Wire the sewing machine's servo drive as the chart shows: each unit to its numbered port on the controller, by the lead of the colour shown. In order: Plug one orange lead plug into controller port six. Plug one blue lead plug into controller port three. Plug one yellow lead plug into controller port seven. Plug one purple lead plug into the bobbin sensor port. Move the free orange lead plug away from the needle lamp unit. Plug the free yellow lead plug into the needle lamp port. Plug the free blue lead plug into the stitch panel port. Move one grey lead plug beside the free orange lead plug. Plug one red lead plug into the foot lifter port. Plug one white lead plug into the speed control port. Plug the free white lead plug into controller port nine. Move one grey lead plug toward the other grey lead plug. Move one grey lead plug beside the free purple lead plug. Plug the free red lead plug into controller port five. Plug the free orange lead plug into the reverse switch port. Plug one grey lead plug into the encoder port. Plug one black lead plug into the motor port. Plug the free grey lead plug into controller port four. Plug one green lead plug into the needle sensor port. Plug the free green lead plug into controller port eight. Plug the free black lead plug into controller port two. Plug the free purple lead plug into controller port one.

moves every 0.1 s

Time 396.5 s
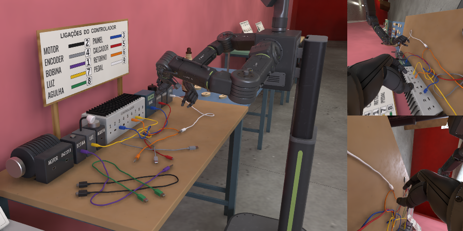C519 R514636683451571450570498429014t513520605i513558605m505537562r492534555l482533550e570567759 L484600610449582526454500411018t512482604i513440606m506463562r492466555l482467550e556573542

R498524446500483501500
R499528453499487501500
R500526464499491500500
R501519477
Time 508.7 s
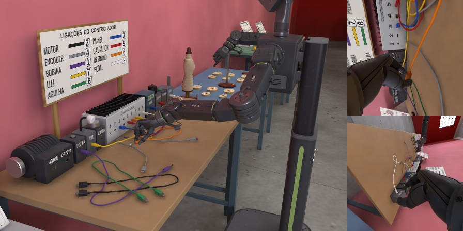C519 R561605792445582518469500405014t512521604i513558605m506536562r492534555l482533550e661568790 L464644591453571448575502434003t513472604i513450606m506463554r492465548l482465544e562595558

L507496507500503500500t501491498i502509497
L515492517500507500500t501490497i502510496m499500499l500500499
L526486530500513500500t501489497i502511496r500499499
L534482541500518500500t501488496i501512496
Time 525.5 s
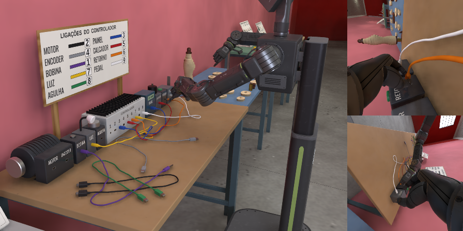C519 R561605793445582518469500405014t512521604i513558605m506536562r492534555l482533550e662568790 L495648752435571528461501408003t513472605i513451605m505463553r492464547l482465543e534609648

Lt501481493i503517493
Lt502479492i504519492l500499499
L500499498t503470485i506528485
L499499497t504467483i507530483
L496500497i507530482
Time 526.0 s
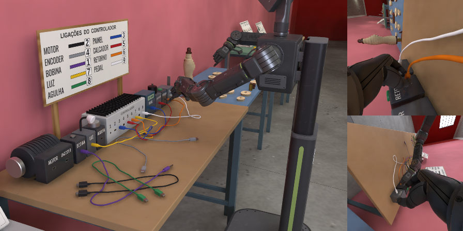C519 R561605793445582518469500405014t512521604i513558605m506536562r492534555l482533550e662568790 L495648752435571529461501408001t514471604i513451605m505463553r492464547l481464543e534609648

L494499499t503468483
L492499500
L490499502
L489500502
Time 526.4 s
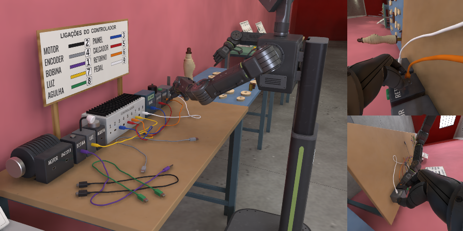C519 R561605793445582518469500405014t512521604i513558605m506536562r492534555l482533550e662568790 L493648753436571529461501408001t514470604i513451605m505463553r492464547l481464542e533608649

L489499503
L489499502
L487499503
L488499502
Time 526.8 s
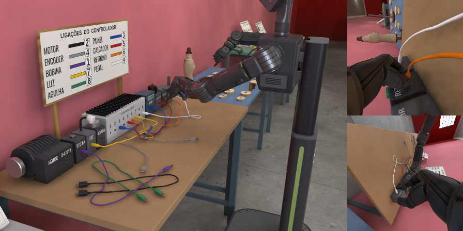C519 R561605793445582518469500405014t512521604i513558605m506536562r492534555l482533550e661568790 L491648754436571529461501408001t514470604i513451605m505463553r492464547l481464542e533606651

L491499501
hold
hold
hold
L499499498
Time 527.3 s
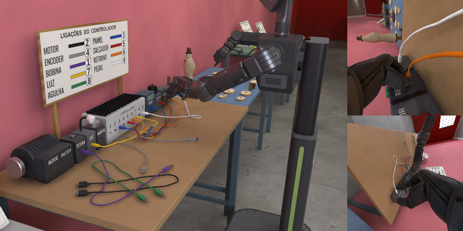C519 R562604793445582518469500405014t512521604i513558605m506536562r492534555l482533550e661568790 L490648754436571529461501408001t515470604i514451605m505463553r492464547l481464542e533605652

L502499497
L503499496
hold
L502499497t502469483i507531481
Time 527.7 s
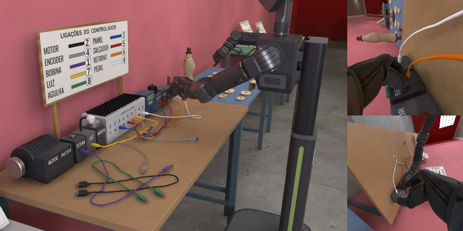C519 R561605793445582518469500405014t512521604i513558605m506536562r492534555l482533550e661568790 L491648754435571529461501408001t513470604i513451605m505463553r492464547l481464542e533606651

hold
hold
hold
Lt502476489i505525487
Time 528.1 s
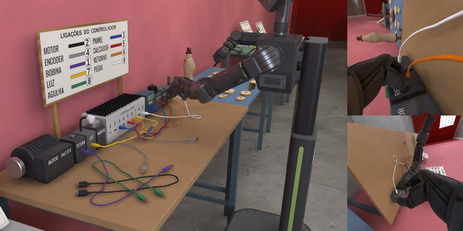C519 R561605793445582518469500405014t512521604i513558605m506536562r492534555l482533550e662568790 L491648753435571529461501408001t512470604i513451605m505463553r492464547l481464542e533606650

Lt501491497i502509497
Lt500501500i500499500
Lt500501500
Lt500502500i499499500
Lt500502500i499499500
Lt500506500i499495500m500500501r500501501l500501501
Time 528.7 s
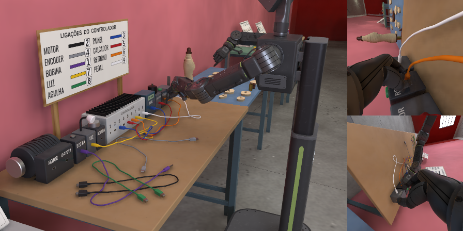C519 R561605793445582518469500405014t512521604i513558605m506536562r492534555l482533550e662568790 L491648753435571528461501408006t512473604i513447606m505463553r492464547l481464543e533606650

Lt500509500i500490499m500502503r500500503l501503502
Li500493499m500501506r500502505l501503504
Lt500504500m500500504r500501503l501501504
Lm500500505r500502503l500500503
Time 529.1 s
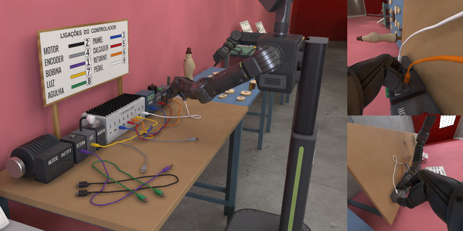C519 R561605793445582518469500405014t512521604i513558605m506536562r492534555l482533550e662568790 L491648753435571528461501408017t512481604i513440605m505464558r492465551l482467547e533606650

Lm500500504r500501503l500500502
L501498498m500500504r500501503
L502495498l500500501
L505489496r500500502l500500502
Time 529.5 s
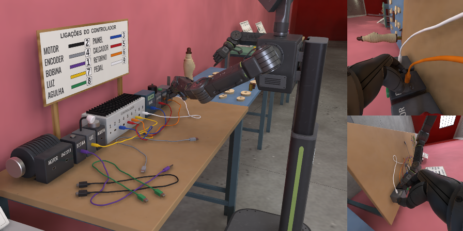C519 R561605793445582518469500405014t512521604i513558605m506536562r492534555l482533550e662568790 L491648753435571528461501408017t512481604i513439605m505464562r492467554l482467548e533606650

L512481494
L520473490
L531466486
L539462481
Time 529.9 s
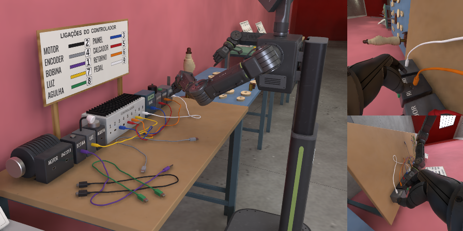C519 R561605793445582518469500405014t512521604i513558605m506536562r492534555l482533550e662568790 L498639750435571529461501408017t512481604i513439605m505464562r492467556l482467550e532607645

L541463474501498500500
L536467467500495500500
L521478456500490500500
L506488446500486500500e500510460
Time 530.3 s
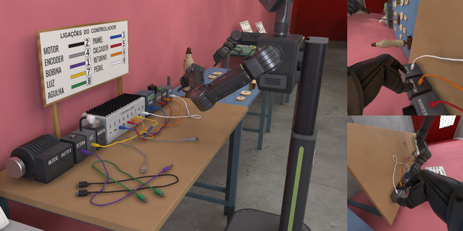C519 R561605793445582518469500405014t512521604i513558605m506536562r492534555l482533550e662568790 L508629739433570525467502406017t512481604i513439605m505464562r492467556l482467550e531611636

L494497438500483500500
L489501434500481500500
L487503433500480500500
L487503433500480500500
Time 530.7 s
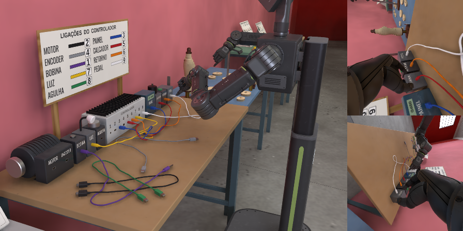C519 R561605792445582518469500405014t512521604i513558605m506536562r492534555l482533550e662568790 L505629718430570511487503401017t512481604i513439605m505464562r492467556l482467550e533614620

L486503433500480500500
L486503432499479500500
L486503432499479499500
L485503432500479500500
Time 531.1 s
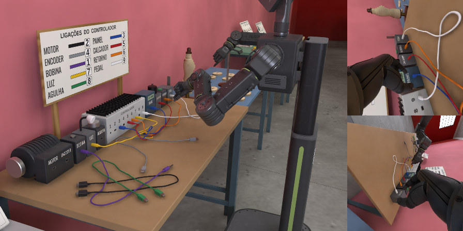C519 R561605793445582518469500405014t512521604i513558605m506536562r492534555l482533550e662568790 L501630695430571495510503401017t512481604i513439605m505464562r492467556l482467550e536616604

L485503432500480500500
L485503432499480500500
L486503431499480500500e513485455
L485503431499479500500
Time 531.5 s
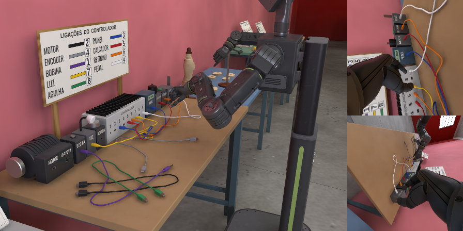C519 R561605793445582518469500405014t512521604i513558605m506536562r492534555l482533550e662568790 L496631673433571479532503405017t512481604i513439605m505464562r492467556l482467550e541613589

L485503432500479500500
L485503432500479500500
L485503432500480500500
L485503431499480500500
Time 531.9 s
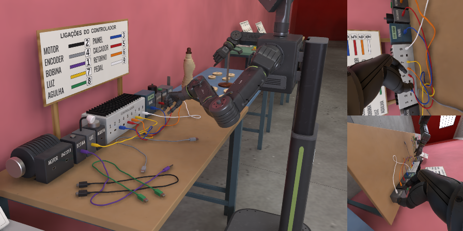C519 R561605792445582518469500405014t512521604i513558605m506536562r492534555l482533550e662568790 L491632651439571465552503415017t512481604i513439605m505464562r492467556l482467550e547606575

L485503432499480500500
L485503432499479500500
L485503432499479500500
L485503432500479500500
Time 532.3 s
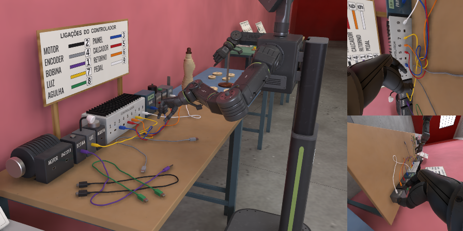C519 R561605792445582518469500405014t512521604i513558605m506536562r492534555l482533550e662568790 L486634628449571452571502429017t512481604i513439605m505464562r492467556l482467550e552596564

L485503432500480500500
L485502432500480500500
L484502432499480500500
L484502432499480500500
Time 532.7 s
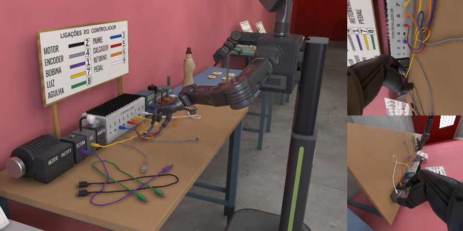C519 R561605792445582518469500405014t512521604i513558605m506536562r492534555l482533550e661568790 L482635605461571442585502447017t512481604i513439605m505464562r492467556l482467550e555583557

L485502432499480500500
L485502433500480501500
L485504433500481501500
L485508435500482500500
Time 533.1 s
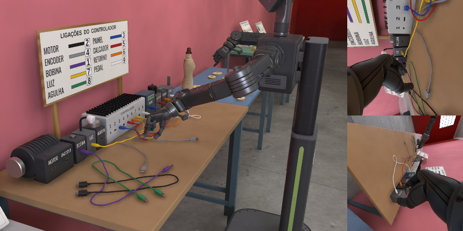C519 R561605792445582518469500405014t512521604i513558605m506536562r492534555l482533550e661568790 L477636583475571434594503467017t512481604i513439605m505464562r492467556l482467550e556572554

L487517439500485500500
L489526444500488500500
L492528456499491500500
L494524469
